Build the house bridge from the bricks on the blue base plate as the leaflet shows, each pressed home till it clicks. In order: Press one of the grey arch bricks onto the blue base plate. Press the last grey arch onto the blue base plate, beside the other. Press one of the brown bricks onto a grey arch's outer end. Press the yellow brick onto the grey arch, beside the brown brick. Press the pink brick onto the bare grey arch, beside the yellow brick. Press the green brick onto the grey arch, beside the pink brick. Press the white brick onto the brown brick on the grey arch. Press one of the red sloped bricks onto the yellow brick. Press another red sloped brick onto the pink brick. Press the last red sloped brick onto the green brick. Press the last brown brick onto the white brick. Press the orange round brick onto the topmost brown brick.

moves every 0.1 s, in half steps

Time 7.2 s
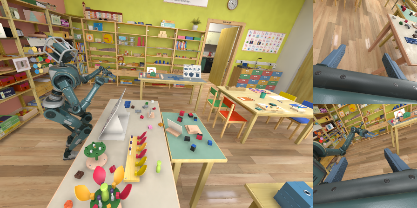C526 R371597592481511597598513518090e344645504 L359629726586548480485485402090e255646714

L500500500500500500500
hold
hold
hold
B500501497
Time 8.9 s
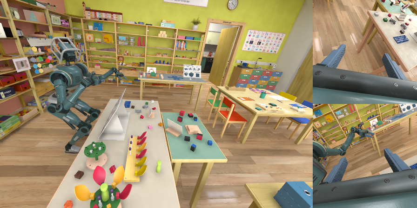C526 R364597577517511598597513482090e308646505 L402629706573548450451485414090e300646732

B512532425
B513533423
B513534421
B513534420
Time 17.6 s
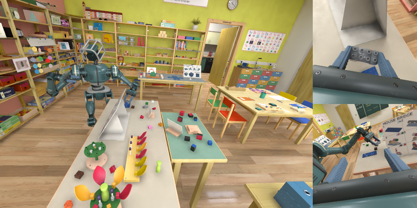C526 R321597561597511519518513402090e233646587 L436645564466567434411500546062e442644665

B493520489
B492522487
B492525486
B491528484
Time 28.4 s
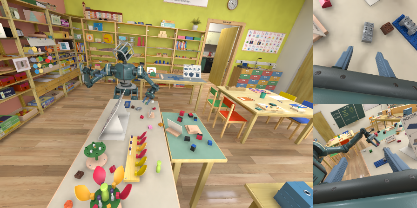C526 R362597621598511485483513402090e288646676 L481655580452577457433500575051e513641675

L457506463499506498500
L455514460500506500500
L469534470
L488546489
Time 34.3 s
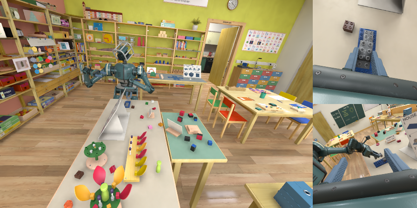C526 R362597620598511485483513402090e289646676 L434651599500576436400501500030e496643660

L476522522500484500500e488486482
L489510509500492500500e493492490
hold
hold
L500500500
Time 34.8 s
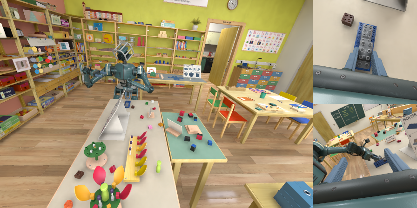C526 R362597620598511485483513402090e288646676 L431654602505577436400501493030e494642658

L500502500
L501508497e506496501
L501518494e510492501
L501526494e516488502
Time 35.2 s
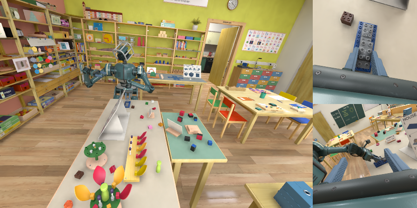C526 R362597620598511485483513402090e288646676 L431657601505577436400501493030e495641658

L501530494e517486501
L500526496e512490500
L501520497e510492501
Le507494500
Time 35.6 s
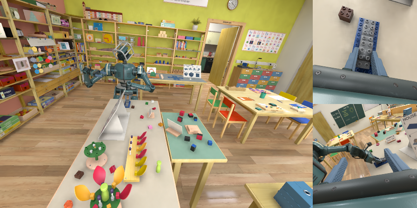C526 R362597620598511485483513402090e289646676 L431662600505577436400501493030e498638658

L500502500
hold
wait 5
L499502498
L499506498
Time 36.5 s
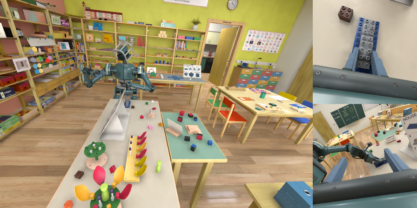C526 R362597620598511485483513402090e289646676 L431663600505577436400501493030e498638658

L500508500
L500514500
L500524500503500501500
L500534500506500501500
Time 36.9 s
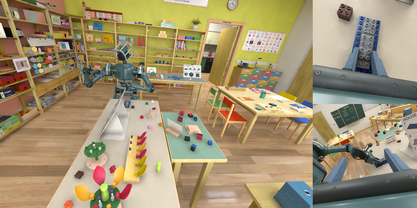C526 R362597621598511485483513402090e289645676 L431664600504577436400500493030e498639658

L501544502
L502548503506500498500
hold
hold
L502548503513500499500
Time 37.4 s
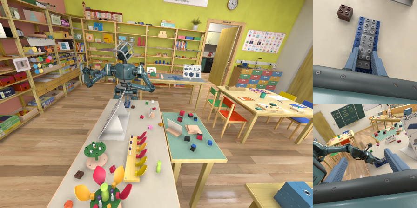C526 R362597621598511485483512402090e289646676 L431664600504575434400499493030e498639659

L501548502515502497500
hold
hold
L501532502509500499500
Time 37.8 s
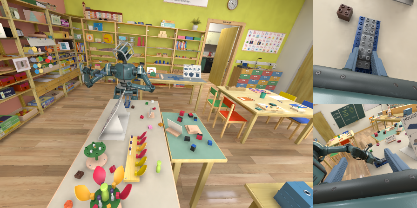C526 R362597621598511485483512402090e289646676 L431664600504576435400500493030e498639658

L501520502504500500500
L500510500502500499500
L500502500500500500514
hold
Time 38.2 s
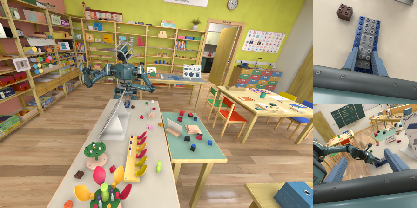C526 R362597620598511485483513402090e288646676 L431664600504576435400499493037e498639658

L500500500
hold
hold
hold
L500492500500500500512
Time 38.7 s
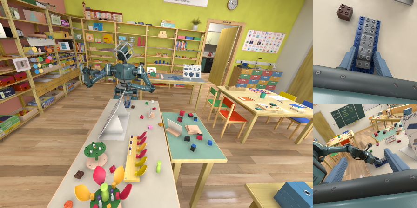C526 R362597620598511485483513402090e288645676 L431664600504576435400500493044e498639658

L500480500
L498466497498504501500
L496458493498508501505
L490460488498516501500
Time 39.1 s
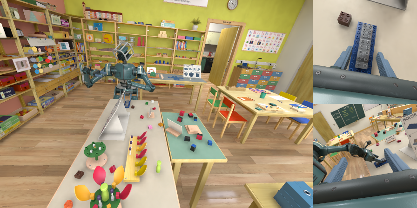C526 R362597620598511485483513402090e288645676 L430658599502575434400499496058e498636657

L481466481498524501500
L476476477498532501500
L472484475497534502500
L469488475497536502500
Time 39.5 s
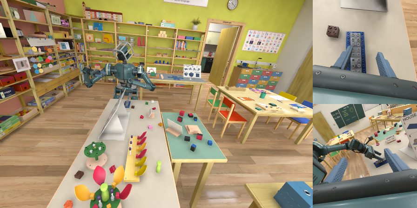C526 R362597620598511485483513402090e288646676 L425652594487574434402498518058e500633656

L468490476497536502500
L466494477497536502500
L464498478498536504500
L463500479498536504500
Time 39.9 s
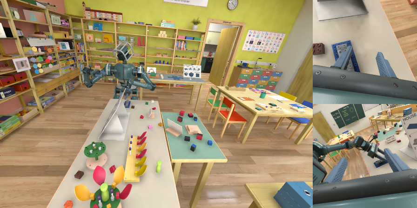C526 R362597620598511485483513402090e288646676 L417650589468572439411498545058e500631655

L464500481497536502500
L466502481497534502500
L469504482497532502500
L478504488497524502500
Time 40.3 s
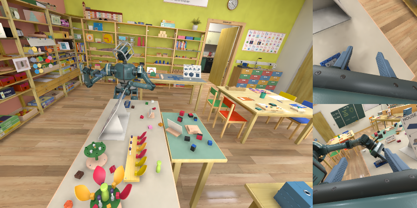C526 R362597620598511485483513402090e288646676 L410650585452570448425498566058e498630653

L487504494498514501500
L493502497500506500500
hold
hold
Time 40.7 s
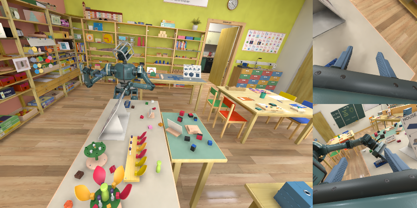C526 R362597620598511485483513402090e288646676 L408651584448570451430498571058e497630652

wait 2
B500503499
B500506497
B500509495
B500512494
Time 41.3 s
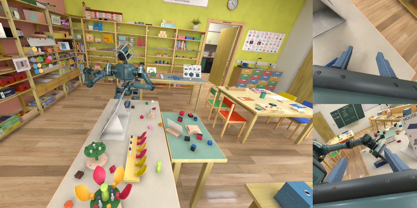C526 R364597621598511484483513402090e290646677 L409651584448570451430498572058e498630652

B500515493
B500518492
B500520491
B500523490
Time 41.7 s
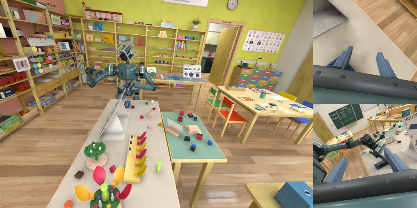C526 R369597622598511482480513403090e297646680 L413651584446570453432498573058e504630650

B500525488
B500528487
B500530486
B500531485
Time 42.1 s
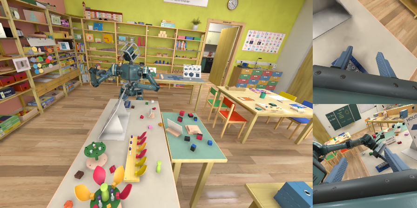C526 R377597624597511478476513404090e308646685 L420651584445570455435498576058e514630646

B500533484
B500534484
B500536483
B500537483
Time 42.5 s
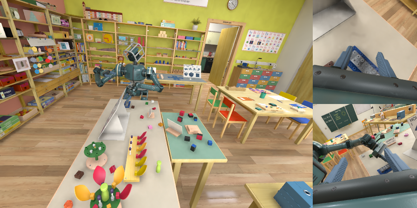C526 R388597627596511473472513405090e321646690 L428651584442570458439498579058e525630641

B500537483
B500538482
B500538482
B500538482
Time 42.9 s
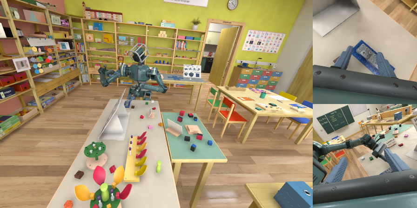C526 R399597628594511468466513407090e337646696 L438651584440570461444498583058e537630636

B500538482
B500538482
B500537483
B500536483
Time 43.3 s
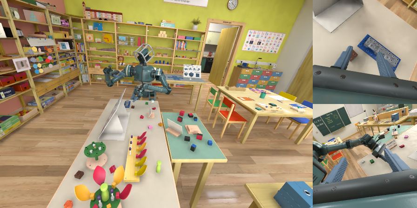C526 R411597629592511462461513409090e352646700 L447651583438570464448498586058e549630629

B500535483
B500534484
B500533485
B500530486
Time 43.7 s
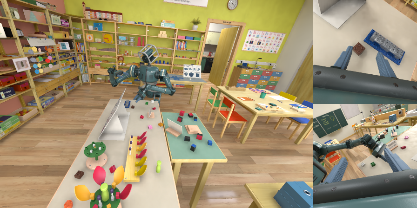C526 R422597630590511458457513411090e366646704 L455651582436570468453498588058e560630623

B500528487
B500526488
B500524488
B500521490
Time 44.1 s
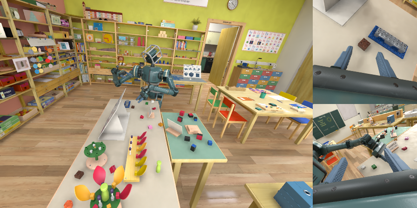C526 R430597630588512454453513413090e377646706 L461651580435570470456498590058e567630617

B499519491
B499516493
B500513494
B500510495
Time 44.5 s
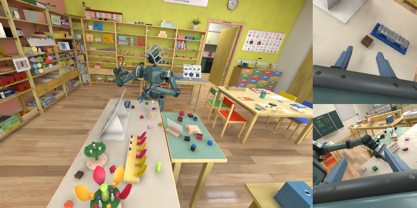C526 R435597630587511453451513414090e384646707 L465651580434570471458498591058e572630614

B500507496
B500504498
hold
hold
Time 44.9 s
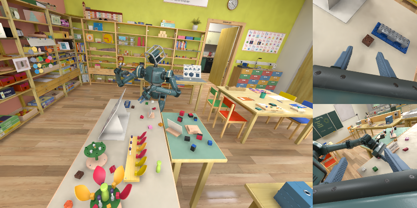C526 R436597630587511452451513414090e386646707 L466651579434570472459498591058e573630613

hold
L492500498500506500500
L483502496498512501500
L471504492498520501500
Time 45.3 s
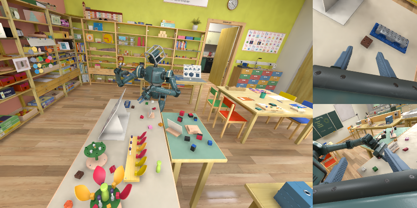C526 R436597630587511452451513414090e386646707 L464651579433570475463498593058e572630613

L460506490499530503500
L455508489499534503500
L454510487497534502500
L455512489497534502500
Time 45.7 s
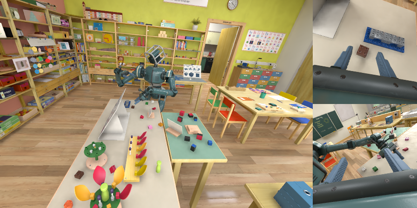C526 R436597630587511452451513414090e386646707 L454653576427568493490499599058e562629611

L460512490498532504500
L471508492498524504500
L482506498498516501500
L492504498
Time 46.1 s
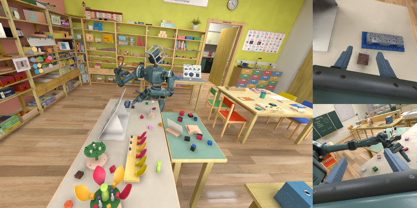C526 R436597630587511452451513414090e386646707 L448655575426567505506500600058e553629611

L497502499
hold
hold
L501514502500502500492
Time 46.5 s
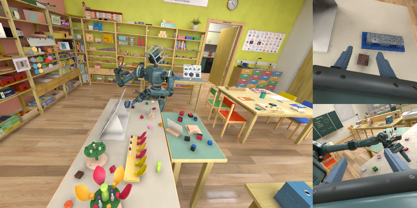C526 R436597630587511452451513414090e386646707 L448655575426567505506500600058e552628611

L502528503500502500488
L502540506
L500544504
L501536502
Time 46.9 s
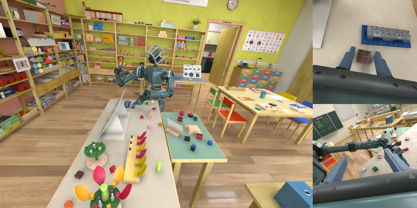C526 R436597630587511452451513414090e386646707 L448664576426567505507500600046e552632613

L500520500
hold
L500502500
L500500500500500500460
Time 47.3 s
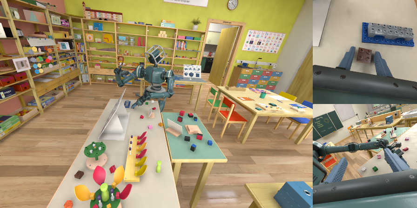C526 R436597630587511452451513414090e386646707 L448666576426567505507500600046e552633613

L500500500500500500460
L500500500500500500460
L500500500500500500467
hold
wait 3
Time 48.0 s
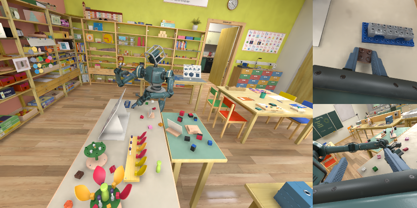C526 R436597630587511452451513414090e386646707 L448666576426567505507500600030e552633613

L500490500
L498480501
L489466505500496500500
L475458509500492500500
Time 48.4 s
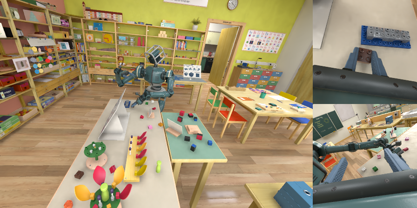C526 R436597630587511452451513414090e386646707 L447661576426567504506500600030e552632612

L454460518500486500500
L441470524500484500500
L451484520498486501500
L467496512498490501500
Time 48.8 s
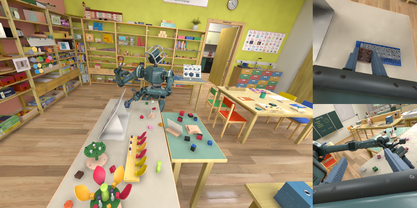C526 R436597630587511452451513414090e386646707 L436655580426567496495500600030e546628612

L484500505500494500500
hold
hold
L500500500
hold
